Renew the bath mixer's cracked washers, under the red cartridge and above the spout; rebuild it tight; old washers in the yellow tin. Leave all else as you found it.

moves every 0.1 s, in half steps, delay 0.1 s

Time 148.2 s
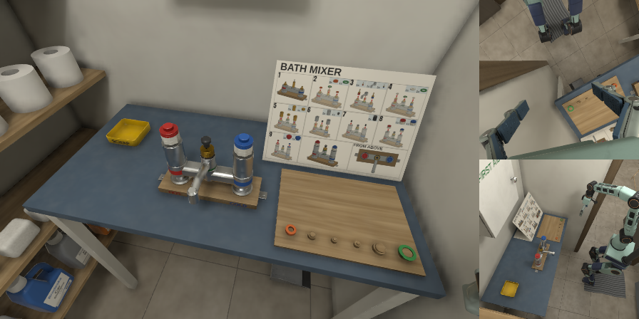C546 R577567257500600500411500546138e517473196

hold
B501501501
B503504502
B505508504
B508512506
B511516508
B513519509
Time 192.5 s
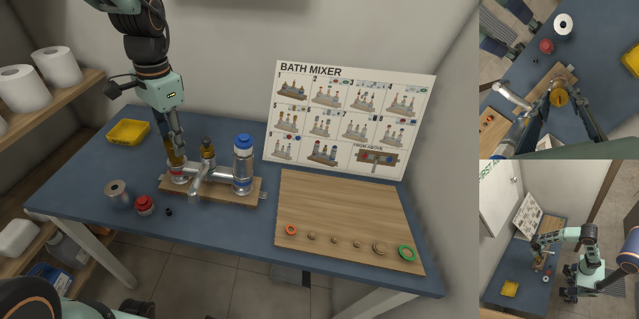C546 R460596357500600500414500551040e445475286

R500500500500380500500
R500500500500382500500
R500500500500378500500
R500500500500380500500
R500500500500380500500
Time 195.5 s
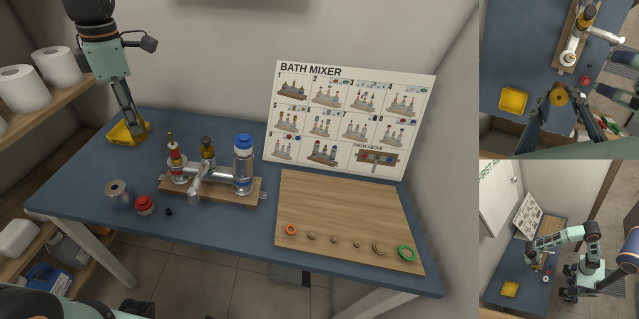C546 R435587362500600499529499404040e447475285

R455602509503560500500
R466606507501556502500
R479604505501546502500
R490594502502534499500e476532553
R496574501502522499500e479528539
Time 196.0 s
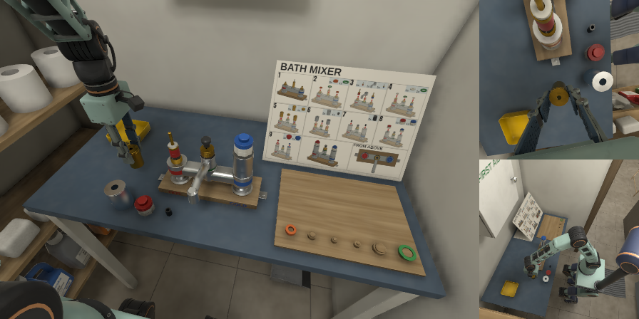C546 R427615364500600500484500401040e442484302

R500546500e490518524
R502518499e498508511
Re500502503
hold
hold
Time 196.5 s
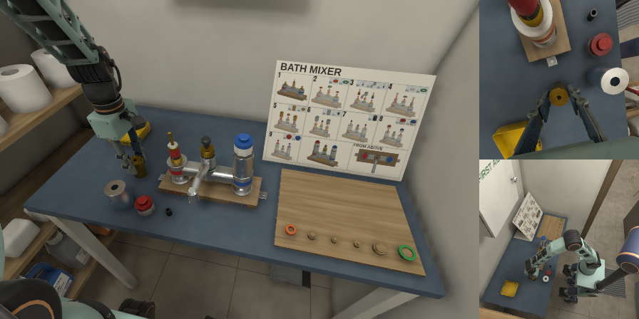C546 R426620364500600500480500402040e440486305

R500502500500500500512
R500498500
hold
R500494500
R500480500
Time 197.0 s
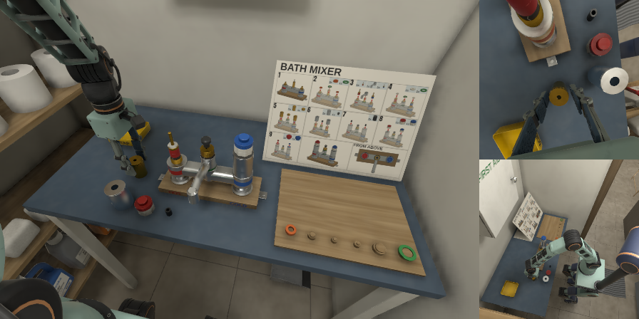C546 R426620364500600500480500402052e440486304

R503460500
R506438498
R515424497
R536420492
R557424487498500501500
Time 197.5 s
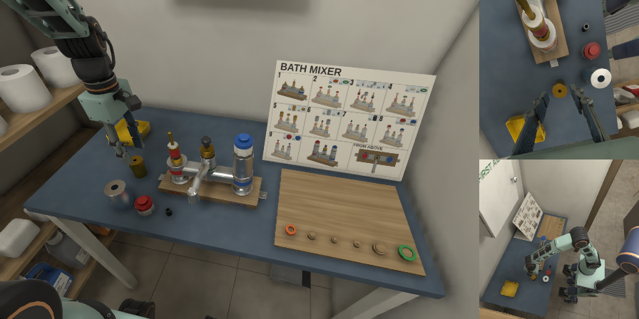C546 R430603363500600501480501402052e443479294

R573432483
R582440482
R587452481
R585462482
R570482485
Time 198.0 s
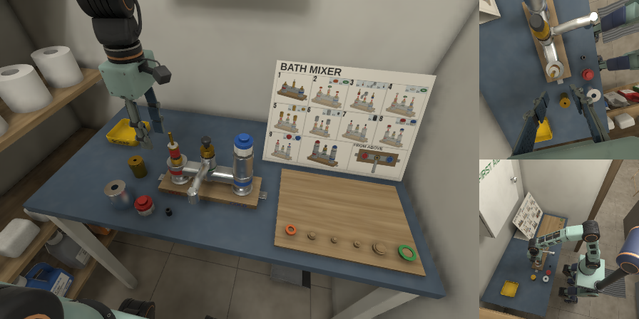C546 R452588358499600500480500402052e449474282

R554502489
R530528494
R510548498
R502548499
R500534500
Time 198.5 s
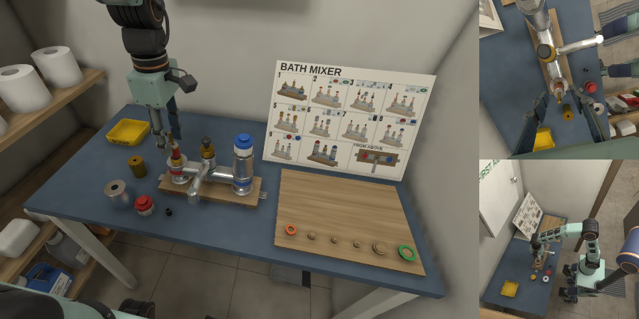C546 R459595357500600500480500402052e451475285

R500516500
hold
hold
hold
R500500500500500500460
R500500500500500500460
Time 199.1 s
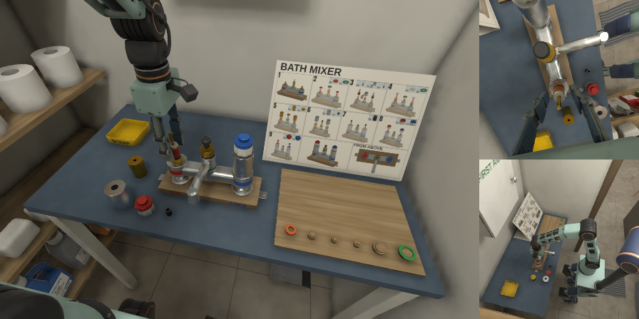C546 R459597357500600500480500402052e451476286

R501500502500500500460
R500500503500500500460
R500500500500500500467
hold
hold
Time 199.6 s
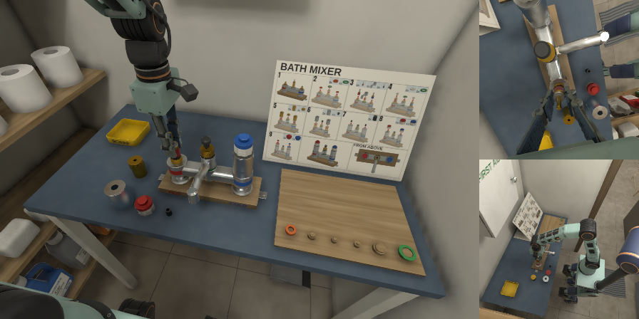C546 R460597357500600500480500402025e451476286

hold
R500490500
R500472500
R499466508
R499472520
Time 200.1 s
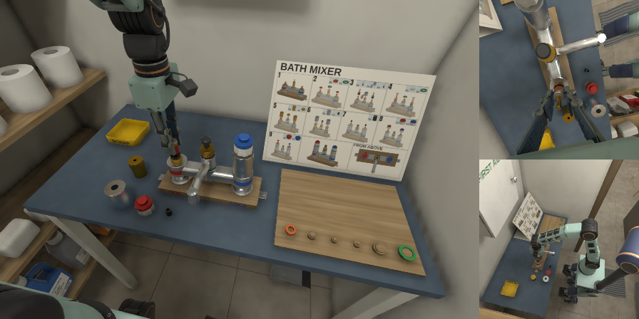C546 R459593357500600500480500402025e451475284

R498496543
R498524567
R497548580
R496562581
R495572574
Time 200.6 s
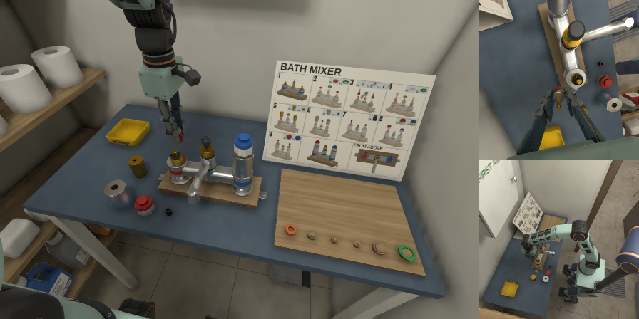C546 R459600375500600499480499402025e453483301

R497580566
R498586553
R498588536e496550557
R499572520
R500550507
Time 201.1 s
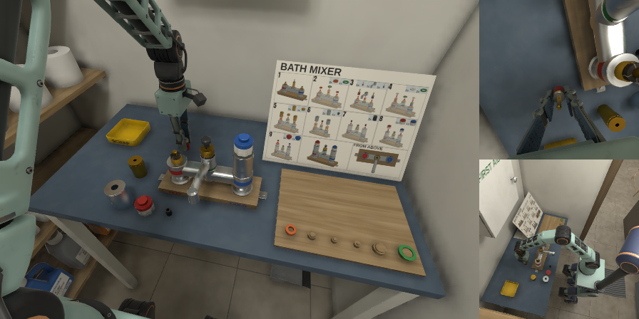C546 R458622387500600499480499402025e453497318

R500528500
R500512500
R500502500
hold
hold
R500500500500500500513
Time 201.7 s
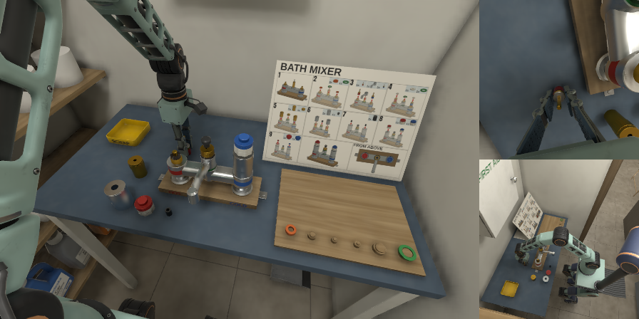C546 R458626387500600500480500402025e454499319

R500498500
hold
R500494500
R500478500
R499454498
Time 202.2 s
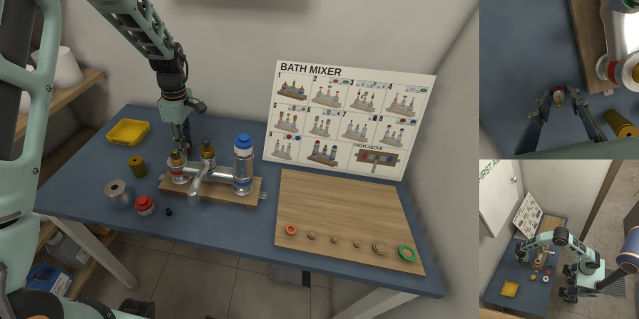C546 R458624387500600500480500402038e454498318

R500430500
R500416497
R501404484
R500402466
R502416440
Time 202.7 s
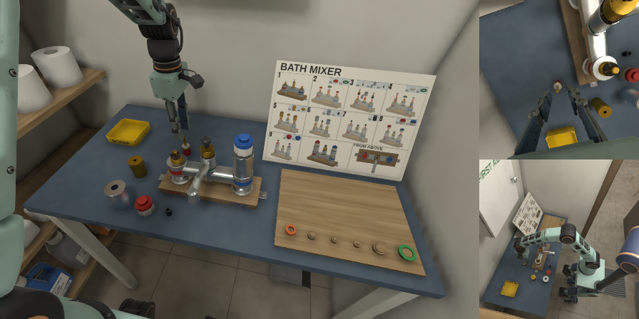C546 R458601383500600501480501402038e453487306

R503438417
R505470402
R504496397
R503522420
R503538452
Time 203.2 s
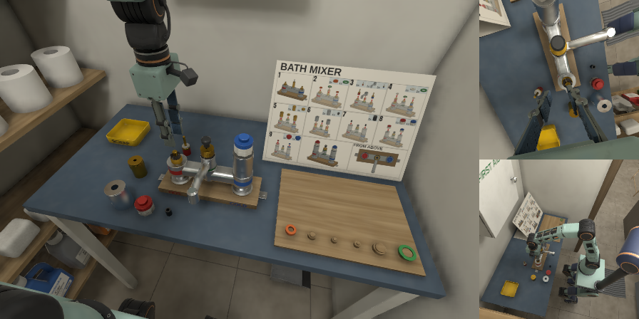C546 R459594360500600501480501402038e451475285

R502544479
R501536494
R500520500
hold
R500500500
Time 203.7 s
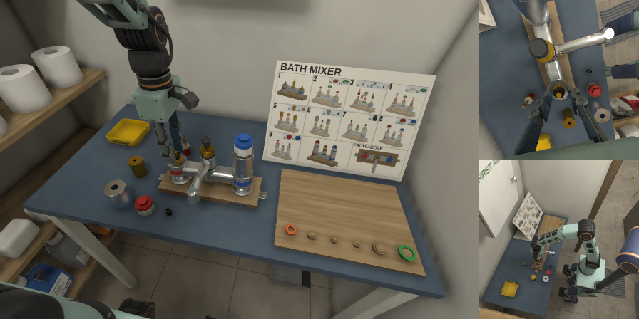C546 R459601357500600500480500402038e452476288

hold
R500500500500500500462
hold
R501500502
hold
hold
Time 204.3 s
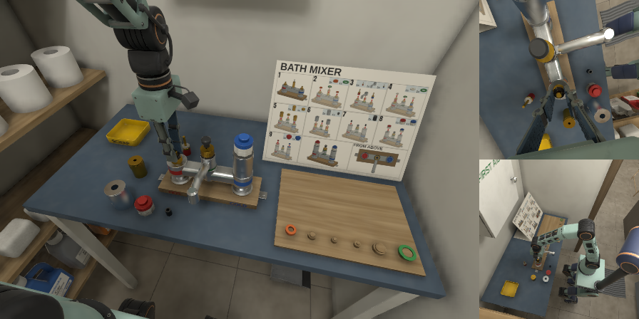C546 R460601357500600500480500402025e452476288

hold
R500496500
R500480500
R498462501500502500500
R490454507500510500500
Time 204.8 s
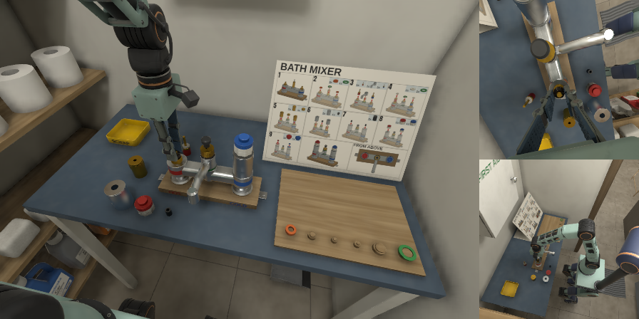C546 R460598357500600500480500402025e451475286

R477458519500522500500
R453476540500536500500
R431496558498546501500
R419514569500554500500
R416522568500562500500
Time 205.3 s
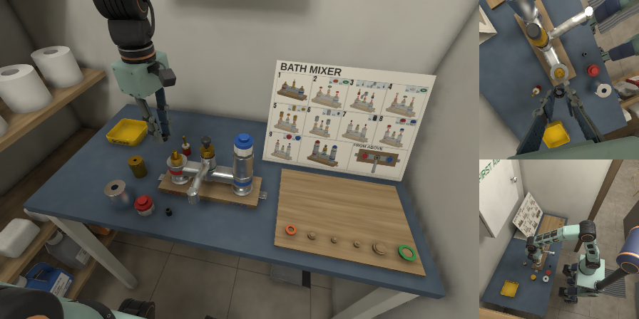C546 R448592367500600499452499412025e447478292

R414528570503568500500
R417532570503570500500e447540561
R417534570503572500500
R418536567503572500500
R419540566503570500500
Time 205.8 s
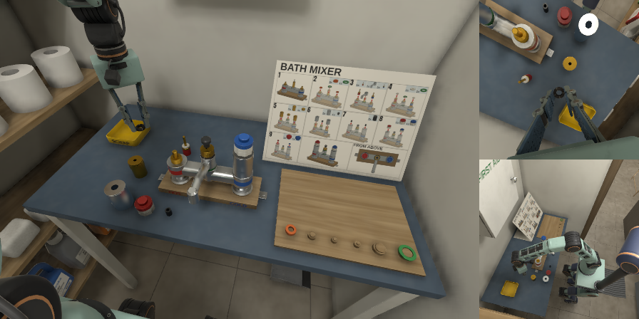C546 R425600385500600499409500459025e433491310

R422542567503564500500
R424546565503558500500
R431548558503550500500
R453546540503536500500
R473540524503524500500
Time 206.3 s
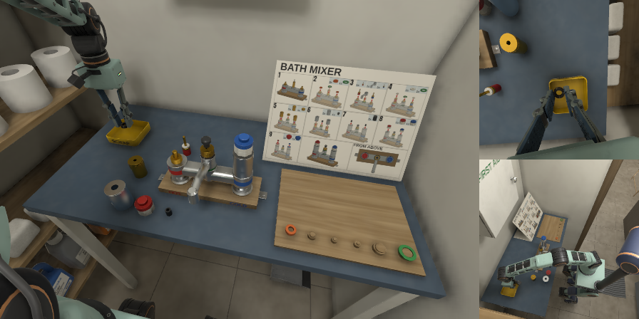C546 R405612402500600499401500512025e420509323

R490522510503512500500
hold
R501500502501502502500
hold
R502502499
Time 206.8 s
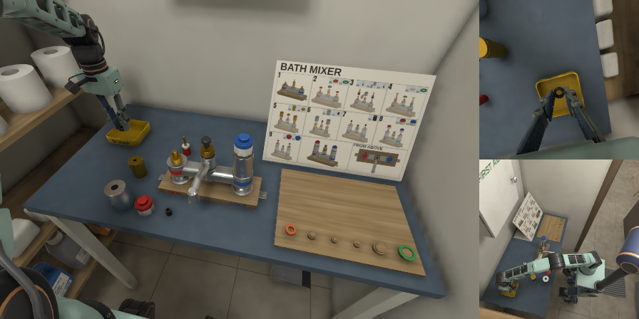C546 R403617404500600500402500521025e419511324

R499510496
R497522495
R498534497
R500542500
R500536500
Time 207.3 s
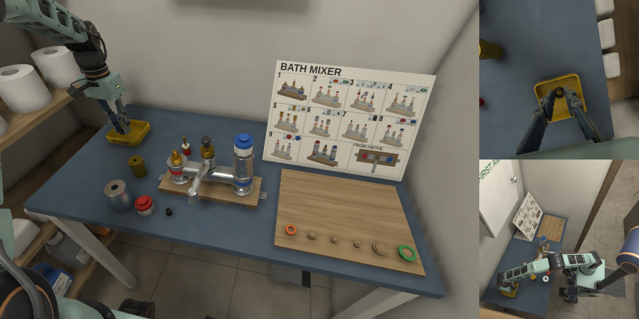C546 R402622403500600500402500521025e419514326

R500526500
R500514500
hold
hold
R500500500500500500513
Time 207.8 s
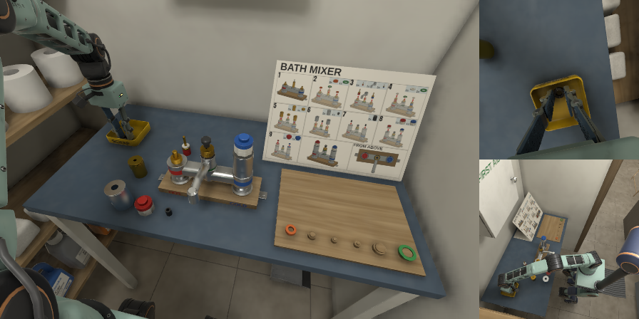C546 R402627403500600500402500521025e418515327

R500498500
hold
R500494500
R500476500
R502454499
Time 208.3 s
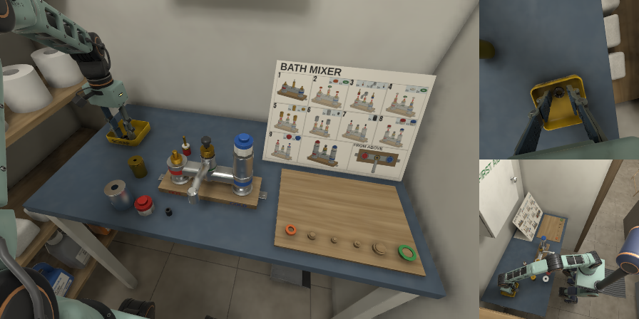C546 R402625403500600500402500521038e419514326

R511430492
R525416483
R545414471
R562424459
R575430450
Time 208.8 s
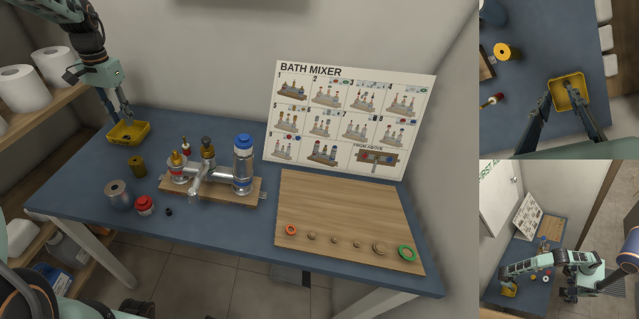C546 R411604397500600501402499521038e425499316

R578436448
R582442446
R585446443
R586450442
R585456443
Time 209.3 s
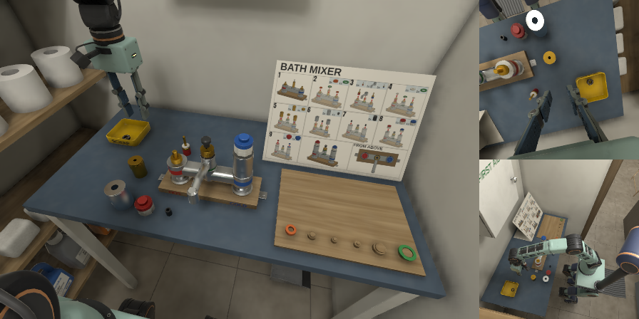C546 R433588382499600501402499520038e436483300

R588458441
R588460441
R590464440
R588468441
R591470439497500500500
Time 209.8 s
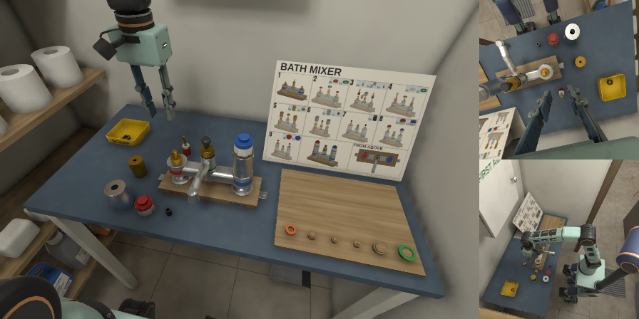C546 R458578366500600501402499520038e444475285

R593474438
R594478439
R593482438
R591488439
R593492438
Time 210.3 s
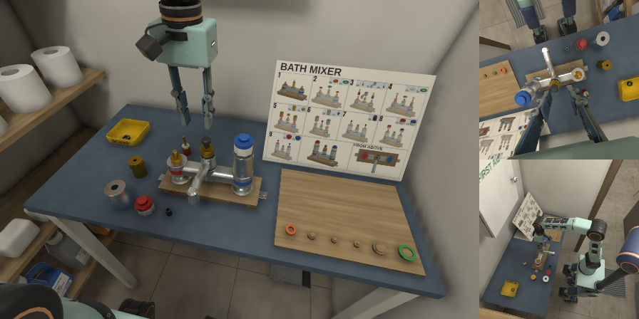C546 R483572349500600501402500520038e450471273

R593498438
R593506438
R592514440
R591524439500500500500
R588538441
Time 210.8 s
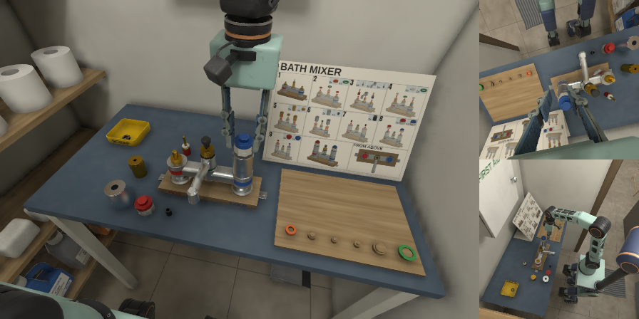C546 R509575333499600501402499520038e454471271

R583548444
R576564452
R567576456e532520549
R555590464e538524554
R543598475
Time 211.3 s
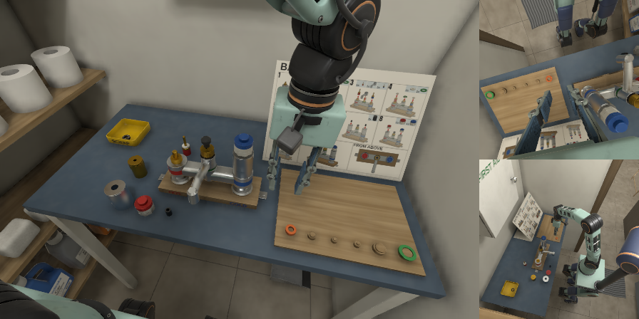C546 R528593320499600500402499520038e464476283

R529602482
R518604487
R508584494
R503562498
R500534500
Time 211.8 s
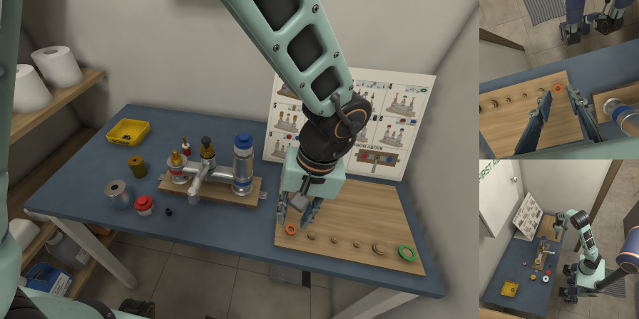C546 R533616316499600500402499520038e474483292

hold
hold
hold
hold
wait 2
R503510500
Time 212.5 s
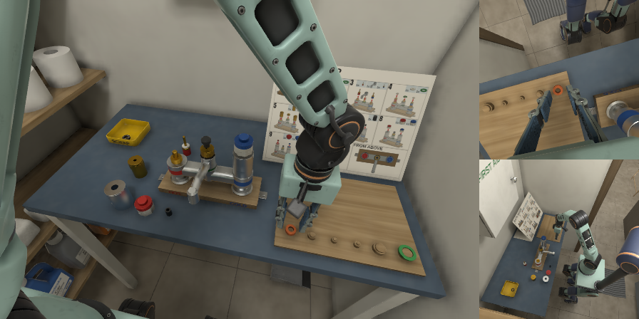C546 R533618316500600500402500520038e476485294

R506522498
R504526499
R503520500
R500512500
hold
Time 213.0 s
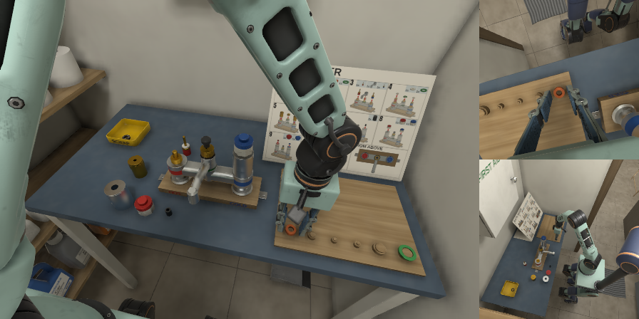C546 R534624316500600500402500520038e479487296

hold
hold
R500500500500500500462
hold
hold
hold
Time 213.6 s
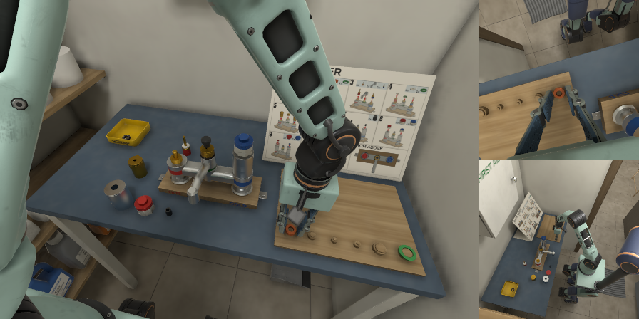C546 R534624316500600500402500520025e479487296

hold
hold
R500488500
R500466500500498500500
R497440502500492500500
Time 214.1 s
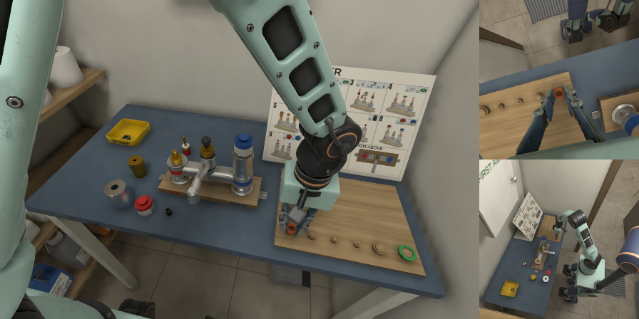C546 R534620316500600500402500520025e477486295

R492416506500482500500
R484400509498476501500
R475396513498470501500
R464400518498466501500
R454410525498462501500
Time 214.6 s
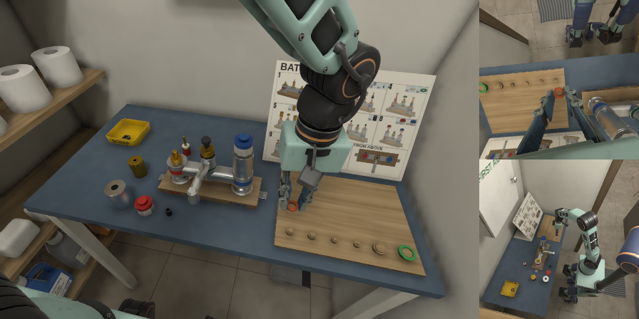C546 R528595319500600500400500497025e465476281

R441416531498458501500
R431424538498456501500
R422436542501452502500
R417448546500450503500
R412458549500450503500
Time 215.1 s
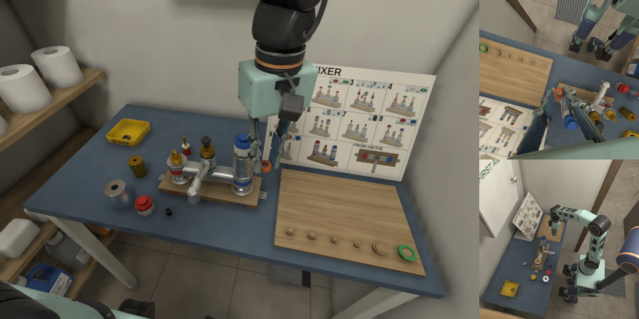C546 R510576329500600500410501456025e455471269

R409470551498452501500
R407482552501452502500
R407494552501452502500
R405504552501454502500
R405516552500456500500
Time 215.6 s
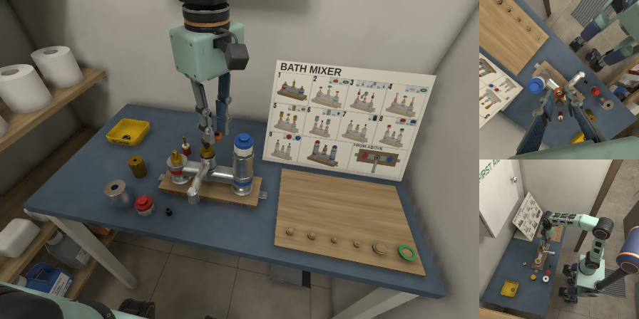C546 R484571343500600500439500421025e451470268

R411530550500458500500
R415544550501460502500
R425558543501464502500
R439574535501468502500
R458576524501474502500
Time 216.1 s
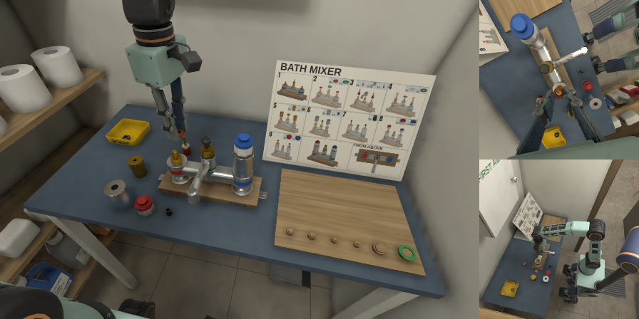C546 R462585356500600499471500404025e449473279

R479564512501482502500e494512536
R492540503503490500500
R498516501503496500500
R502502499
hold
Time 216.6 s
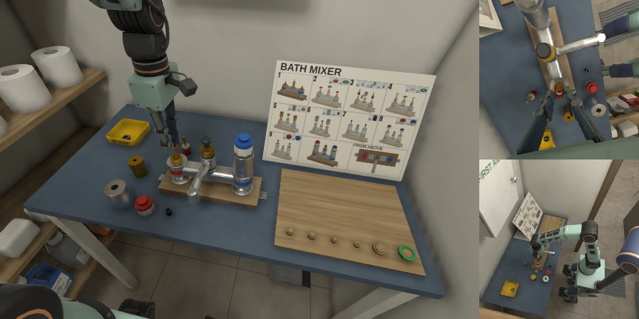C546 R460594357500600500480500402025e448475284

hold
R500516500
R500532500
R500536500
R500528500
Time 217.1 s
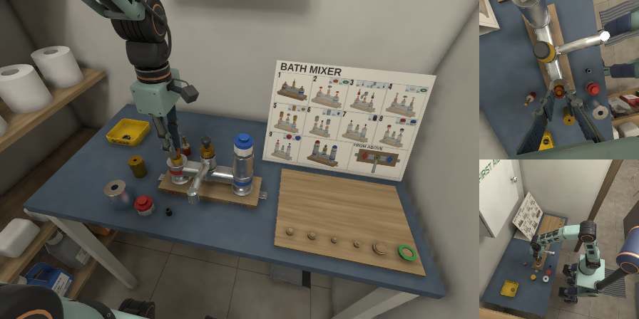C546 R460600357500600500479500402025e448476287

R500516500
hold
hold
R500500500500500500519
R500498500
hold
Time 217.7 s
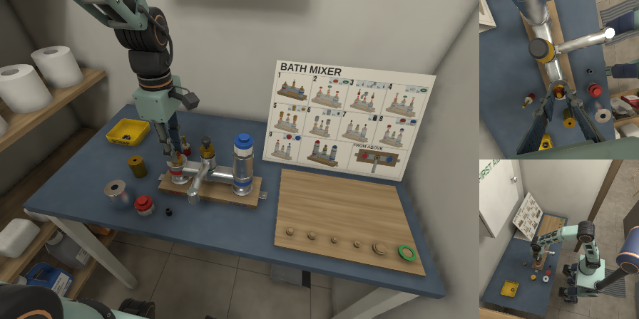C546 R460602357500600500479500402026e448476288

R500496500
R500482500
R501466504
R500454517
R499452537
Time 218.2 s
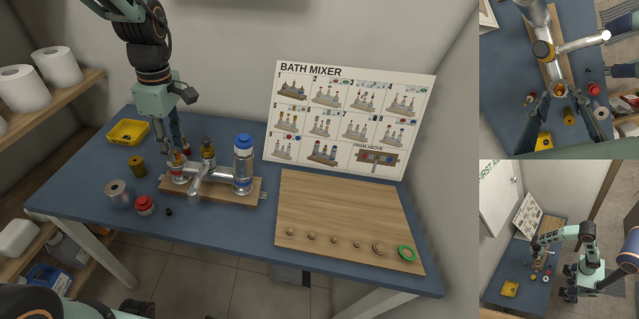C546 R460596358500600500479500402044e448475286

R497462566
R497484583
R495508591
R496530586
R496552571
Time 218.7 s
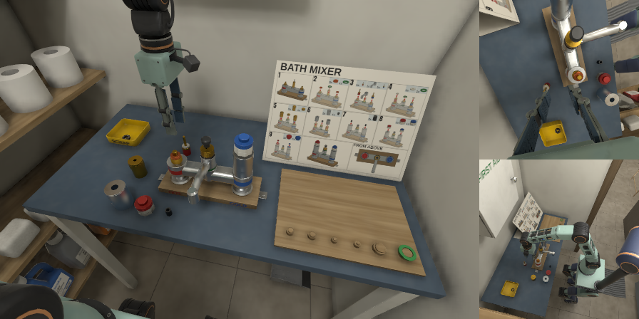C546 R459591377500600500479500402044e449483301

R497564551
R499560530
R501546512
R501524502
hold
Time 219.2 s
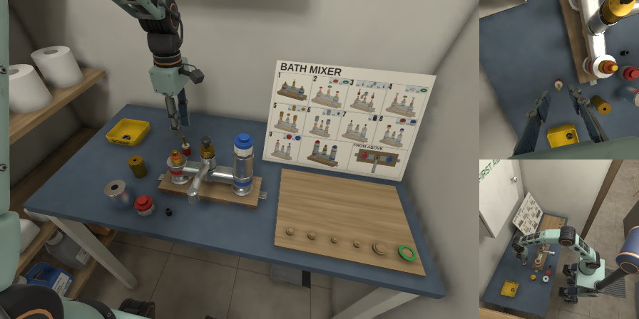C546 R458605387500600500479499402044e449491311

hold
hold
R500514500
R500530503
R498546501
